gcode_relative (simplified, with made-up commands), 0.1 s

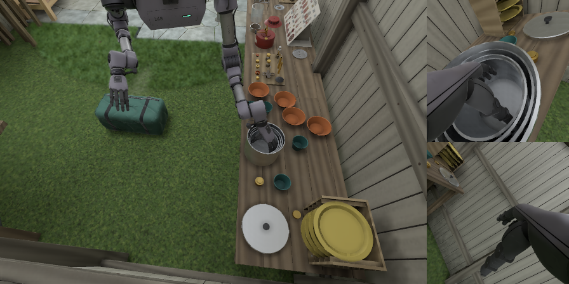R 284 -303 1094, 52 -19 -83, 84 26 47, 96, tips 15 -12 123, 26 106 124, 5 106 125, -16 106 122, -40 102 103. L 513 349 890, 6 -23 -97, -71 -70 13, 96, tips 17 1 126, 27 -117 118, 5 -117 119, -17 -117 115, -41 -106 100. Base. Camera 1019 31 1867, -50 7 -86, 16 99 -2

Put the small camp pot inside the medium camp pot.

T2 G91 G1 X-1.5 Y0.7 Z0.1
T2 M100 (little) 0.0 1.0 0.0
